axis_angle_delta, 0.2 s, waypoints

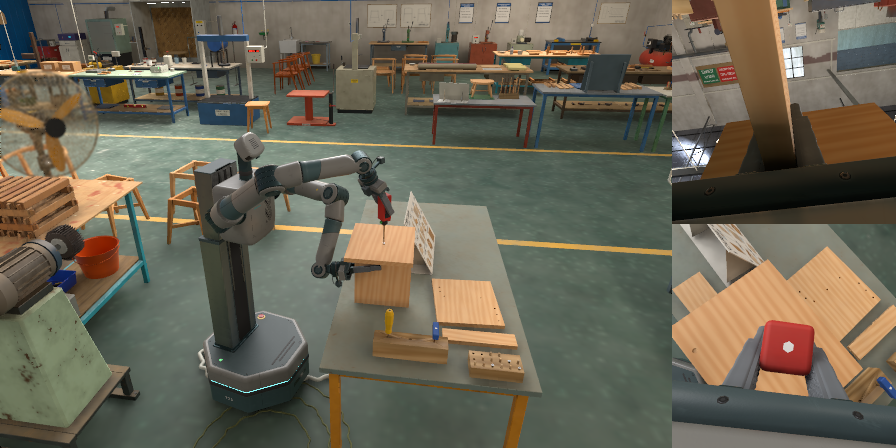R 754 -46 453, 29 42 -86, 83 -55 1, 42. L 732 -61 194, 96 23 18, -23 97 -1, 18. Base. Camera 1262 -1685 1220, -37 82 -44, 92 40 -1

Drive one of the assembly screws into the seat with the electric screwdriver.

right position: 0.1 -0.1 -1.2; rotation: 0.24 0.49 -0.84 1.7; gripper: 3.2
left position: 0.0 0.0 0.4; rotation: 0.53 -0.77 0.36 1.0; gripper: 0.0
base: -0.1 0.1 0.0
